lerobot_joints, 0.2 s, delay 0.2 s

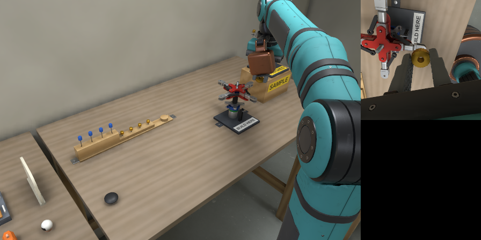R joints 44 -2 92 0 90 -154, 470 -399 1055, -1 0 -100, -94 -33 1, 26. Camera 0 378 1499, 60 -54 -59, -66 -76 2
{"j1.pos": 44.2, "j2.pos": -2.2, "j3.pos": 92.3, "j4.pos": -0.3, "j5.pos": 90.0, "j6.pos": -153.7, "grip.pos": 24}

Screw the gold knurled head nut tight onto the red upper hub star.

{"j1.pos": 38.3, "j2.pos": 2.1, "j3.pos": 89.1, "j4.pos": -0.2, "j5.pos": 88.9, "j6.pos": -156.7, "grip.pos": 0}
